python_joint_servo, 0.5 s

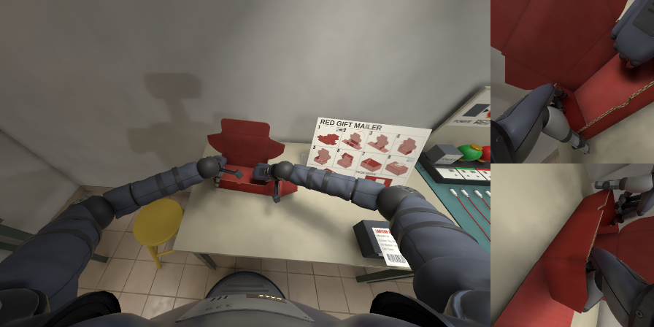R joints 54 32 -85 87 38 -40 -16, 582 -89 785, 44 -25 -86, 27 95 -14, 0, tips 16 34 108, 20 48 106, 6 46 63, -10 45 58, -22 42 51. L joints 48 32 -72 99 18 -71 55, 568 112 840, 8 13 -99, -98 18 -5, 73, tips 15 12 123, 10 -108 122, 6 -45 78, -10 -40 67, -21 -39 60. Torso joints 734. Base. Head 0 50. Camera 127 -1 1441, 64 0 -77, 0 -100 0
right.servo_j([0.950, 0.554, -1.483, 1.511, 0.672, -0.691, -0.284])
right.gripper.move(0.000)
right.move_thumb(0.016, 0.034, 0.108)
right.move_index(0.020, 0.048, 0.106)
right.move_middle(0.006, 0.046, 0.063)
right.move_ring(-0.010, 0.045, 0.058)
right.move_little(-0.022, 0.042, 0.051)
left.servo_j([0.843, 0.562, -1.257, 1.726, 0.313, -1.234, 0.966])
left.gripper.move(0.073)
left.move_thumb(0.015, 0.012, 0.123)
left.move_index(0.010, -0.108, 0.122)
left.move_middle(0.006, -0.045, 0.078)
left.move_ring(-0.010, -0.040, 0.067)
left.move_little(-0.021, -0.039, 0.060)
torso.move(0.734)
base.move(0.000, 0.000, 0.000)
head.move(0.002, 0.874)

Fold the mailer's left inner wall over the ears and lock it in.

right.servo_j([0.943, 0.560, -1.478, 1.515, 0.661, -0.678, -0.275])
right.move_thumb(0.020, 0.058, 0.093)
right.move_index(0.023, 0.034, 0.093)
right.move_middle(0.007, 0.045, 0.062)
right.move_ring(-0.010, 0.043, 0.056)
right.move_little(-0.021, 0.042, 0.051)
left.servo_j([0.829, 0.561, -1.261, 1.710, 0.306, -1.223, 0.974])
left.gripper.move(0.070)
left.move_thumb(0.017, 0.010, 0.124)
left.move_index(0.013, -0.109, 0.121)
left.move_middle(0.005, -0.044, 0.075)
head.move(0.003, 0.872)
